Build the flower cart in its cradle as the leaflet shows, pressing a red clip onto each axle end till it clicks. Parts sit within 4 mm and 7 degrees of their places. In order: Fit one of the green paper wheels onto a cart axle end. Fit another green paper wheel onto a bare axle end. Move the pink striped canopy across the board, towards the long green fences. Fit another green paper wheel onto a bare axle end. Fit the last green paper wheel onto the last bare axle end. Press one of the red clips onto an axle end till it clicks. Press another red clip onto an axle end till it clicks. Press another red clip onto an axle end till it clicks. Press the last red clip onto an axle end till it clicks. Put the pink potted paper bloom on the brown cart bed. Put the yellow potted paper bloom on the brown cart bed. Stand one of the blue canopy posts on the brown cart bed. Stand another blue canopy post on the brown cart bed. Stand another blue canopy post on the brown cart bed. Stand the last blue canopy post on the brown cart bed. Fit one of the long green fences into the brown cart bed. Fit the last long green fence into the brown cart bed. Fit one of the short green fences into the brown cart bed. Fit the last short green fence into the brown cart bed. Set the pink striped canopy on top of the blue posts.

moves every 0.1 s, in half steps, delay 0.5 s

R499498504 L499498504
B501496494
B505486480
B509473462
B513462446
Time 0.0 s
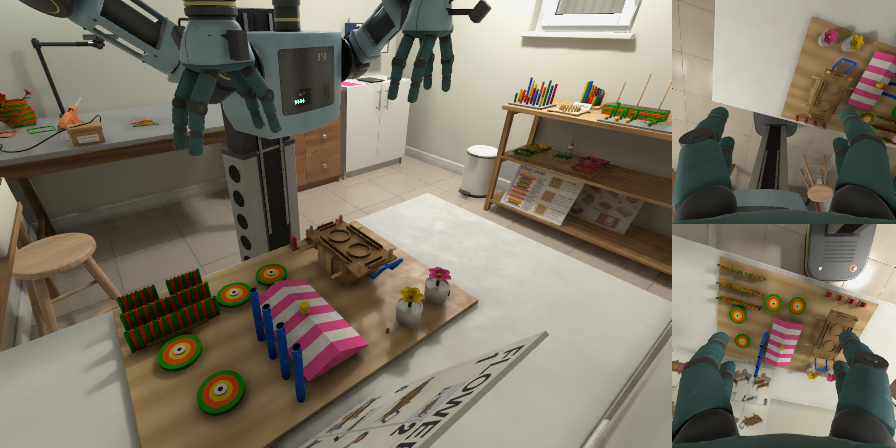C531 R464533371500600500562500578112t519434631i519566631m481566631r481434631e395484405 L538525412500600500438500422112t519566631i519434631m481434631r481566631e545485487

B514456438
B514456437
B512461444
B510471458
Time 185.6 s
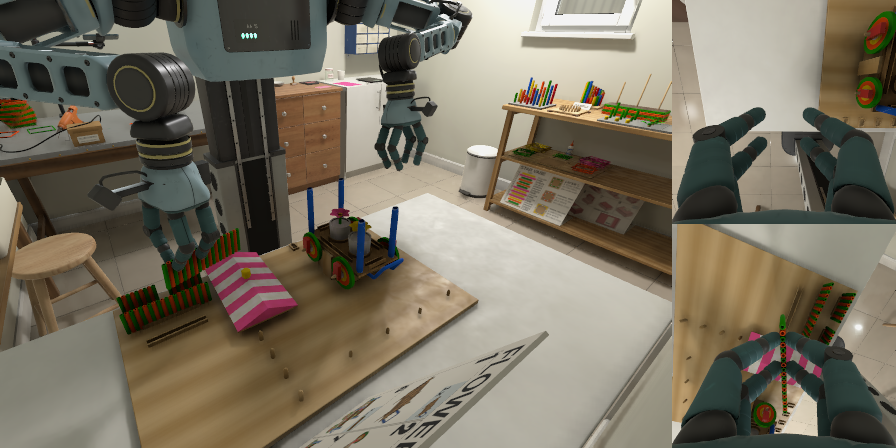C531 R449569352494600495414497552001t519490630i519508631m481508631r481491631e376507370 L538568438510599486419500441038t519527631i519473631m481473631r481527631e573502509

R637440578500440516500e678396482
R639450579503442515500e677388504
R642462579503444515500e679394529
R643474580504444516500e672412554
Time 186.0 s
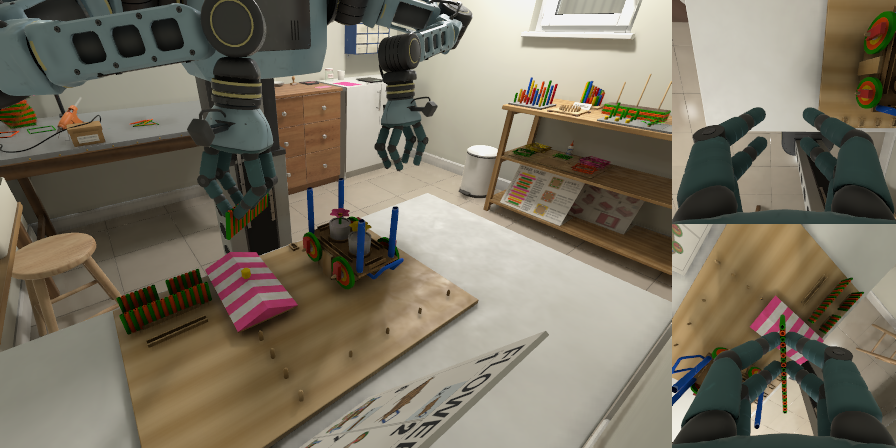C531 R466556361489599492403491524001t519490630i519508631m481508631r481491631e396510361 L538568438510599486419500441038t519527631i519473631m481473631r481527631e573502509

R645494581505444515500e669450576
R642514579505444515500e658480595
R625550571506448513500e637514599
R602584560505452512500e607540595
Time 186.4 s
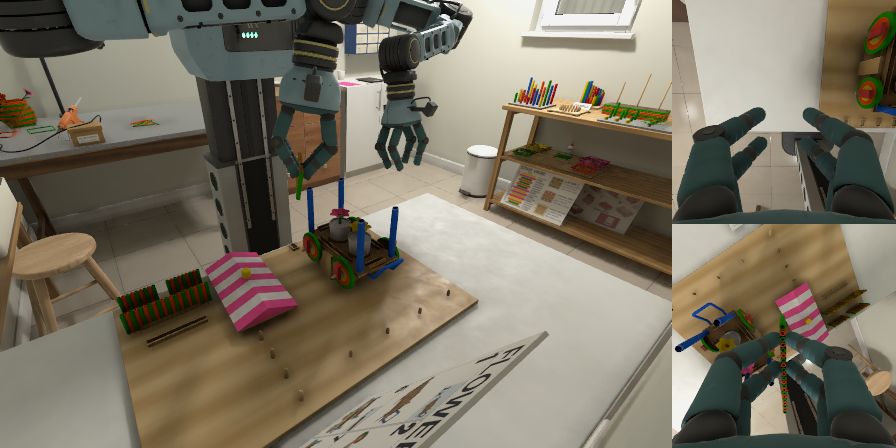C531 R487547373483598488402482492001t519490630i519508631m481508631r481491631e423496357 L538568438510599486419500441038t519527631i519473631m481473631r481527631e573502509

R567606540505466507500
R535616523503478502500
R513616510
R500610504
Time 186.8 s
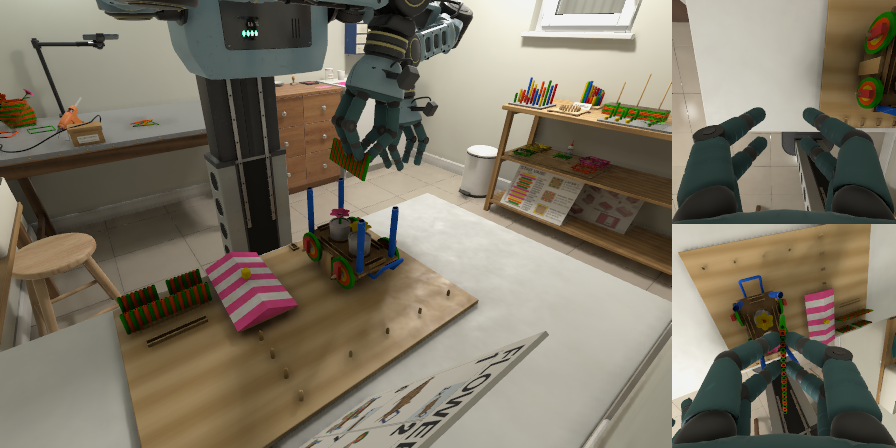C531 R512545386476596484413472460001t519490630i519508631m481508631r481491631e450486367 L538568438510599486419500441038t519527631i519473631m481473631r481527631e573501509

R496592502e503558515
R496574502
R496552502
R497532501
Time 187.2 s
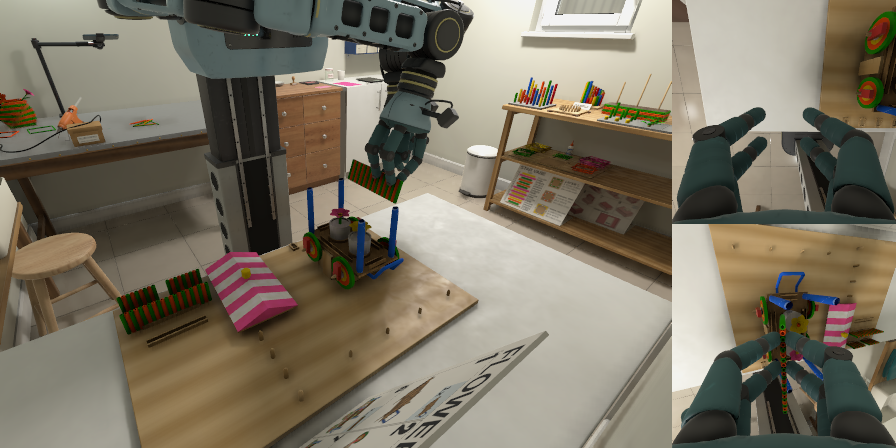C531 R523560392474595482423468445001t519490630i519508631m481508631r481491631e465492380 L538568438510599486419499441038t519527631i519473631m481473631r481527631e573501509

hold
hold
hold
hold
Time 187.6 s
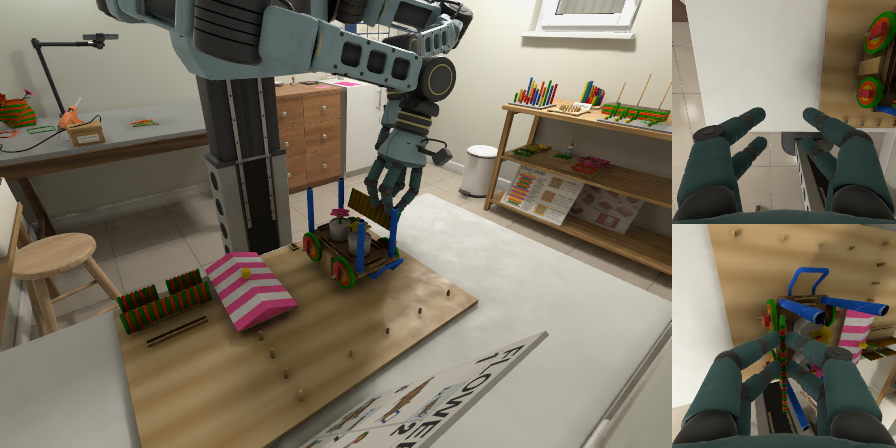C531 R523574392475595482423469444001t519490630i519508631m481508631r481491631e466500383 L538568438510599486419499441038t519527631i519473631m481473631r481527631e573501509

R497500501
hold
hold
hold
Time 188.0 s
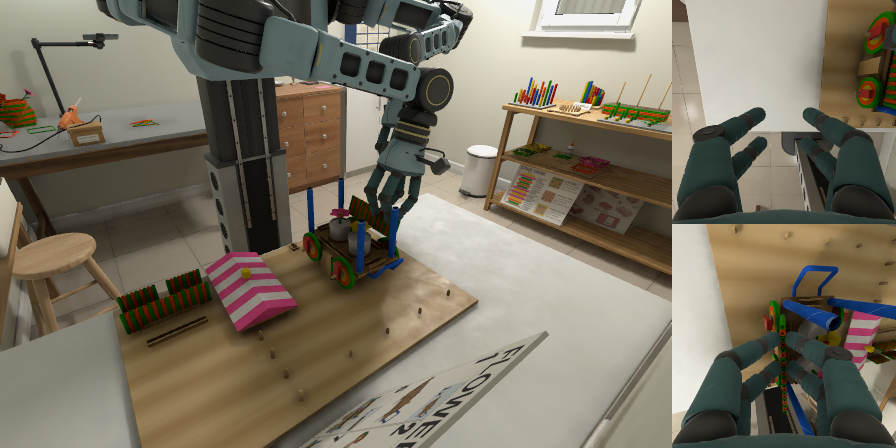C531 R523577392475595482423469444001t519490630i519508631m481508631r481491631e466503384 L538568438510599486419499441038t519527631i519473631m481473631r481527631e573502509

Rr500513494
hold
R493498501
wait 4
R491504495499502502500
R484510488
R480516486
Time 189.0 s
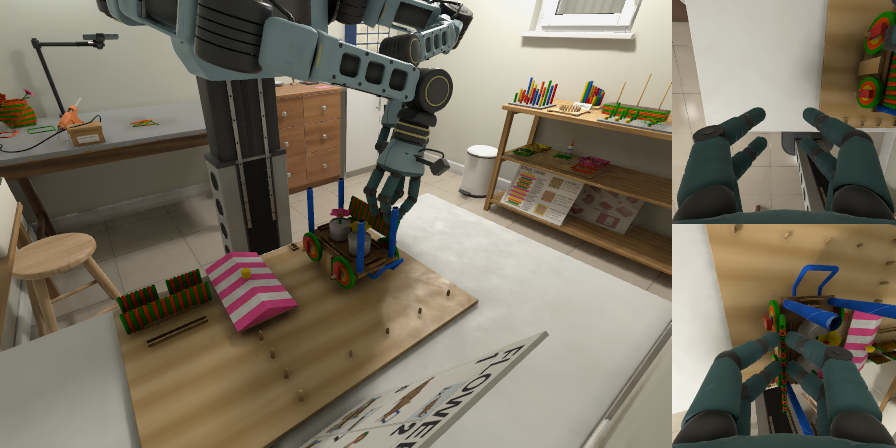C531 R523577392475595482423469444001t519490630i519508631m481508631r481491631e465503383 L538568438510599486419499441038t519527631i519473631m481473631r481527631e573502509

R481518489499502502500
R486518492
R490516497
R496510500
R499506502
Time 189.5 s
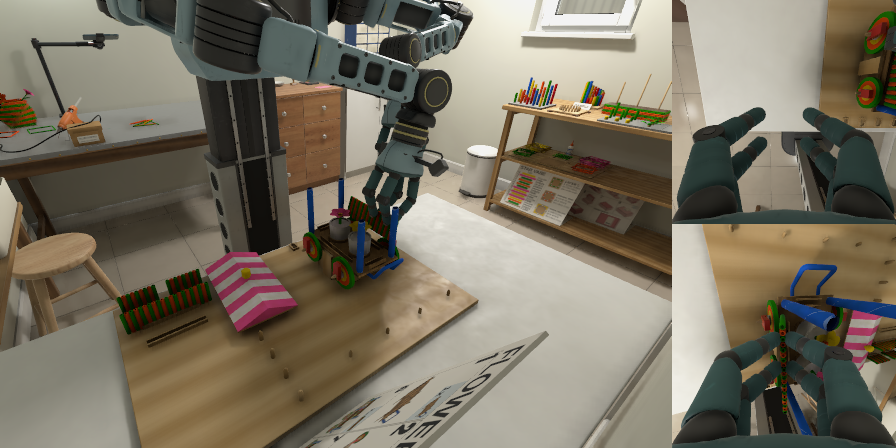C531 R522578391475595482423469444001t519490630i519508631m481508631r481491631e465503383 L538568438510599486419499441038t519527631i519473631m481473631r481527631e573502509

R502502504
R502502504501500498500
R499502502504500493500
R494502499510500487500
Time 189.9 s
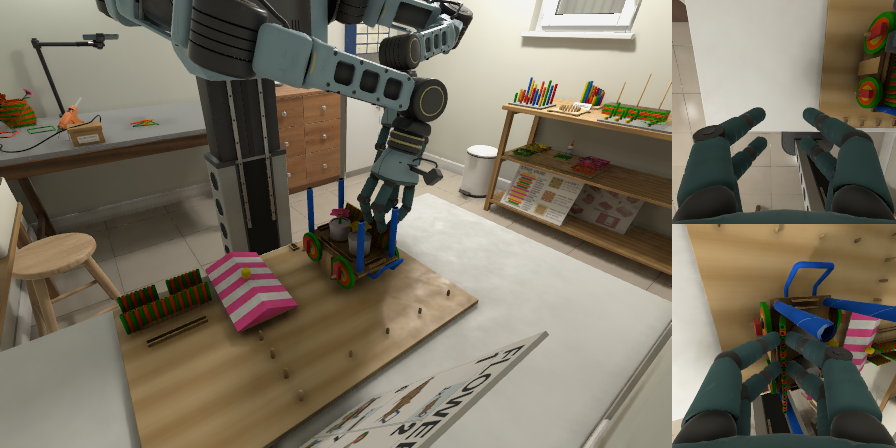C531 R520580390474595481423468445001t519490630i519508631m481508631r481491631e464504382 L538568438510599486419499441038t519527631i519473631m481473631r481527631e573502509

R488502493515500478500
R486502492518500476500
R486502492516500477500
R490500494513500482500
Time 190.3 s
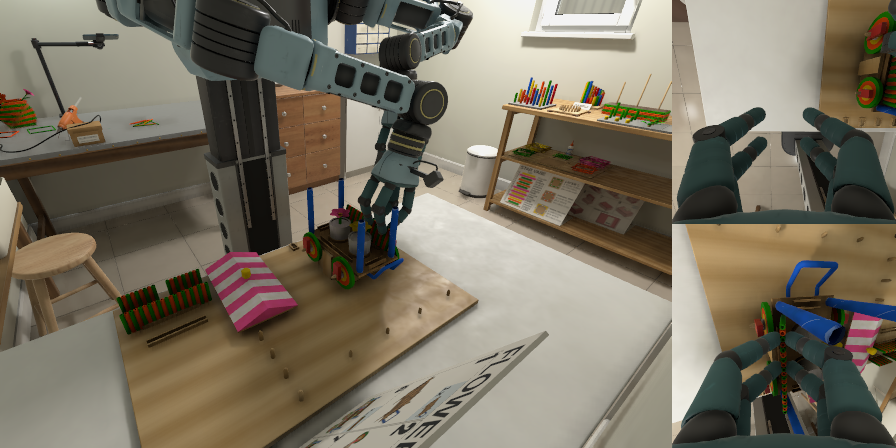C531 R521581390474595481423468445001t519490630i519508631m481508631r481491631e464505383 L538568438510599486419499441038t519527631i519473631m481473631r481527631e573502509

R492500498
R494500499
hold
hold
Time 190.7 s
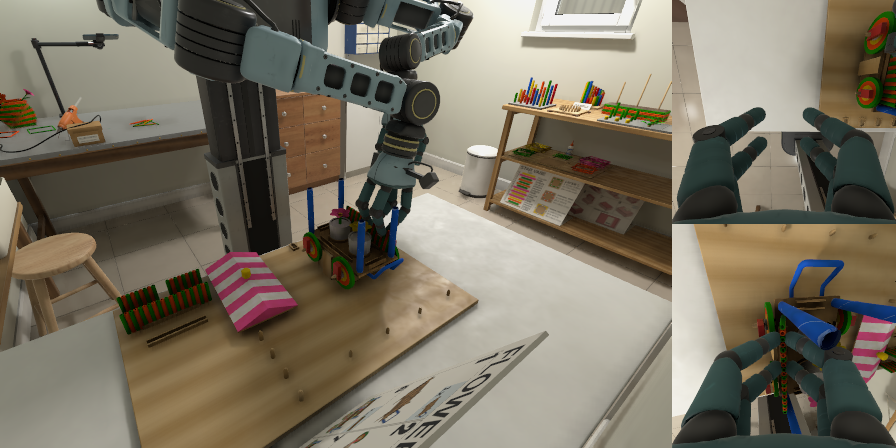C531 R520582390482598487421478443001t519490630i519508631m481508631r481491631e459505377 L538568438509599486419499441038t519527631i519473631m481473631r481527631e573502509

hold
hold
R496498500497500505500t500505498i500491496m500490496r500510496
R496496500494500510500t500502500i500497499m500497499r500503499
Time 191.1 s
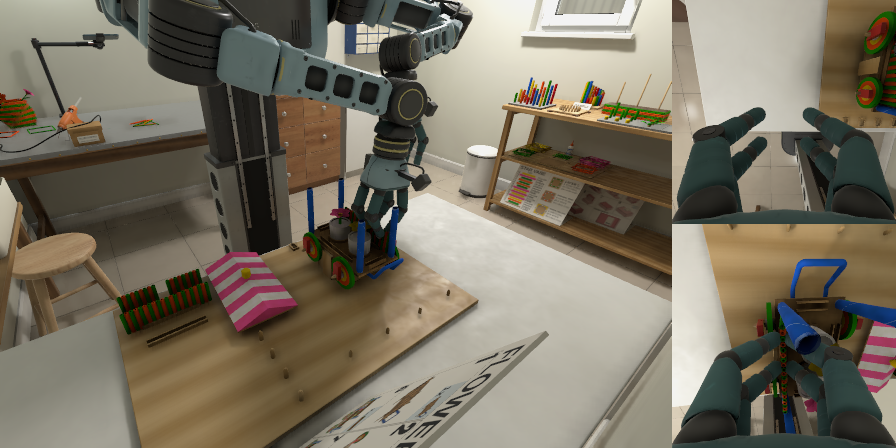C531 R519582389490599492419487442001t519490630i519508631m481508631r481491631e455505373 L538568438510599486419499441038t519527631i519473631m481473631r481527631e573502509

R494494499489500515500t500499500i500501500m500501500r500499500
R495494497488500516500t500497500i500503500m500503500r500497500
R494494499486500517500t500496500i500504500m500504500r500496500
R495494497487500515500t500497500
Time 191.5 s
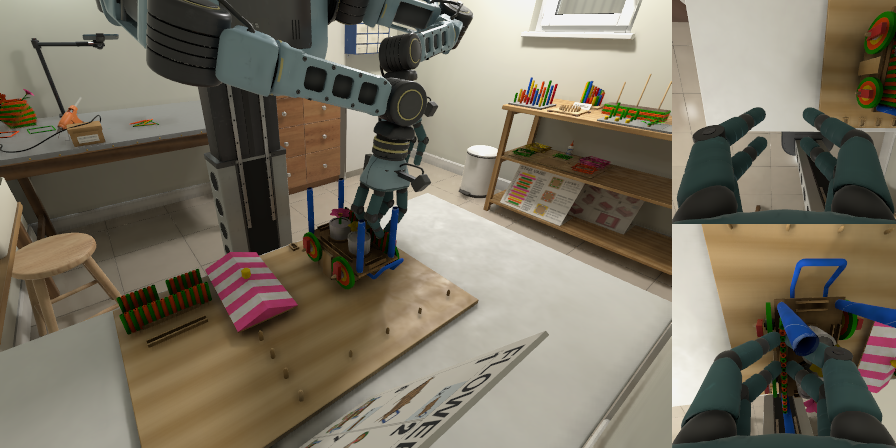C531 R519582389490599493419487442002t519490630i519508631m481508631r481491631e454505373 L538568438510599486419499441038t519527631i519473631m481473631r481527631e573502509

R496492500490500513500t500499500i500504500m500503500
R497490501492500509500
R499482502t500499500m500502500r500499500
R501468503498498503500
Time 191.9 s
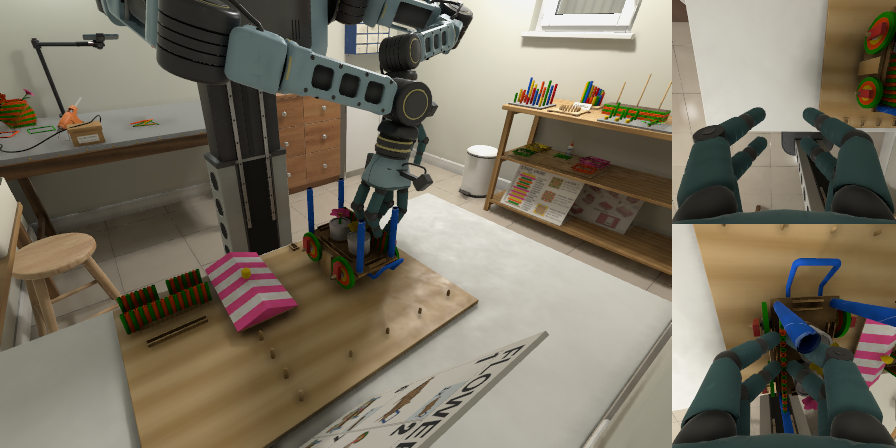C531 R519582389484598489420480443005t519489631i519510631m481510631r481489631e457505375 L538568438510599486419499441038t519527631i519473631m481473631r481527631e573502509

R500442504499496502500r500499500
R492418502503488502500
R456410489509472500500
R412420473518454501500
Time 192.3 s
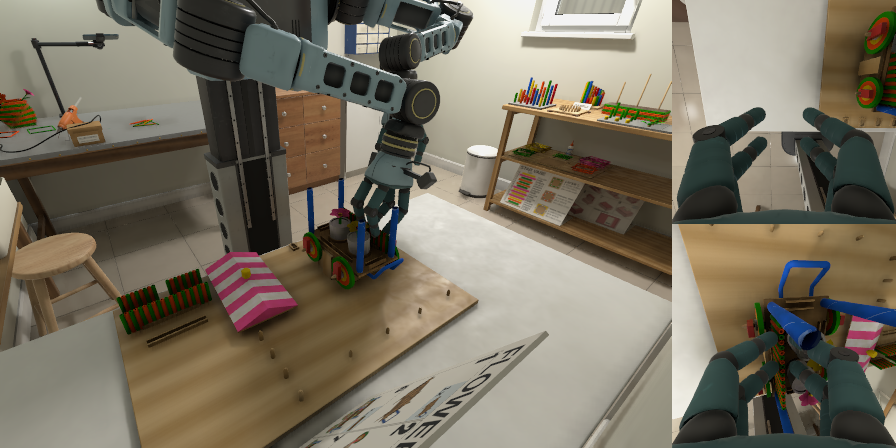C531 R518581388476596483422471445012t519486631i519514631m481514631r481486631e461504378 L538568438510599486419499441038t519527631i519473631m481473631r481527631e573502509

R371446456521442500500
R348470448523436499500
R338492445523432499500
R335506445522430501500
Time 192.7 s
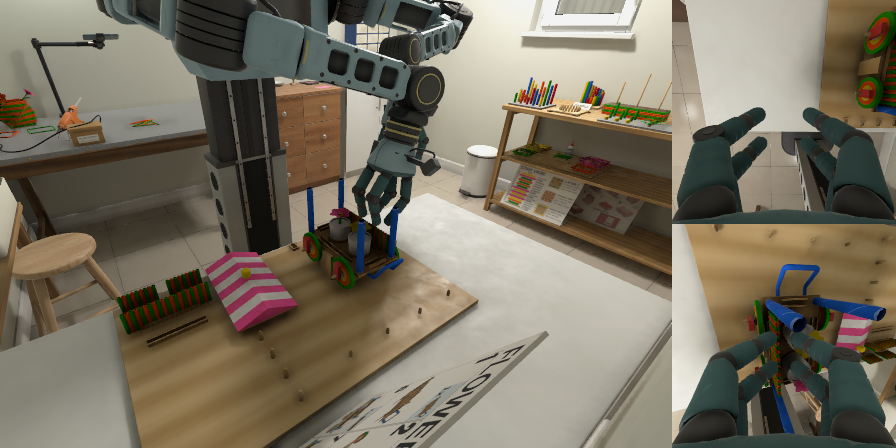C531 R519576389475595482423469444013t519485631i519515631m481515631r481485631e461501378 L538568438510599486419499441038t519527631i519473631m481473631r481527631e573502509

R336518448521428500500
R336528448521426500500
R338538449520424498500
R339546447521420496500
